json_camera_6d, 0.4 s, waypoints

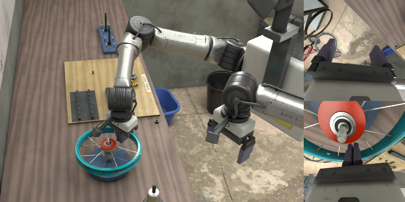R -100 121 1331, -2 73 68, -79 -43 44, 2. L 198 116 1018, -5 80 60, -64 -48 60, 94. Base. Camera 1830, 5 -80 -60
{"right": {"position": [-0.100, 0.121, 1.331], "rotation": [-0.616, 0.530, -0.583, -0.787, -0.433, 0.439], "gripper": 0.002}, "left": {"position": [0.198, 0.116, 1.018], "rotation": [-0.765, 0.354, -0.537, -0.642, -0.482, 0.597], "gripper": 0.094}, "base": [0.000, 0.000, 0.000]}

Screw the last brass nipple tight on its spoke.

{"right": {"position": [-0.101, 0.121, 1.333], "rotation": [-0.438, 0.546, -0.714, -0.745, 0.224, 0.629], "gripper": 0.017}, "left": {"position": [0.198, 0.116, 1.017], "rotation": [-0.765, 0.355, -0.537, -0.642, -0.480, 0.598], "gripper": 0.094}, "base": [0.000, 0.000, 0.000]}
